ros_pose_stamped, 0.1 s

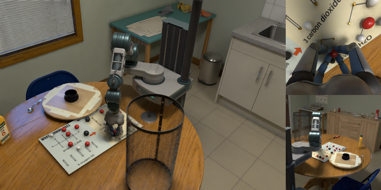R 466 67 39, 0 0 -100, 6 100 0, 20, tips 0 -19 156, 20 0 156, 0 20 157, -19 0 156. Base. Camera 1195 874 1135, -61 -51 -60, -67 74 5
pose: {position: {x: 0.4665, y: 0.0669, z: 0.0392}, orientation: {x: -0.030, y: -1.000, z: 0.001, w: 0.002}}
gripper: {position: 0.0196}
thumb: {thumb_x: 0.0000, thumb_y: -0.0186, thumb_z: 0.1562}
index: {index_x: 0.0198, index_y: 0.0000, index_z: 0.1563}
middle: {middle_x: 0.0000, middle_y: 0.0199, middle_z: 0.1570}
ring: {ring_x: -0.0189, ring_y: 0.0000, ring_z: 0.1561}
base: {forward: 0.0000, left: 0.0000, turn_left: 0.000}

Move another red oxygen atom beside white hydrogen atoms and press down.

pose: {position: {x: 0.4672, y: 0.0662, z: 0.0261}, orientation: {x: -0.031, y: -1.000, z: 0.001, w: 0.001}}
gripper: {position: 0.0044}
thumb: {thumb_x: 0.0000, thumb_y: 0.0124, thumb_z: 0.1352}
index: {index_x: -0.0242, index_y: 0.0000, index_z: 0.1203}
middle: {middle_x: 0.0000, middle_y: -0.0261, middle_z: 0.1180}
ring: {ring_x: 0.0241, ring_y: 0.0000, ring_z: 0.1211}
base: {forward: 0.0001, left: 0.0000, turn_left: 0.000}
